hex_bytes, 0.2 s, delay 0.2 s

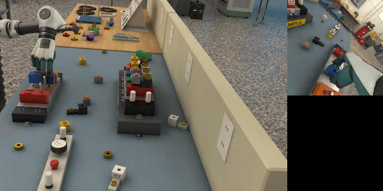R -314 484 1091, -3 100 0, 7 0 -100, 26, tips 16 26 124, 24 67 125, 7 67 125, -10 43 56, -22 42 51. Base. Camera 564, 4 44 90, 100 -10 0

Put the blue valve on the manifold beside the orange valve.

7F97FB8407FE7FB755E28800800800800800800800800800800800800800800800800800800
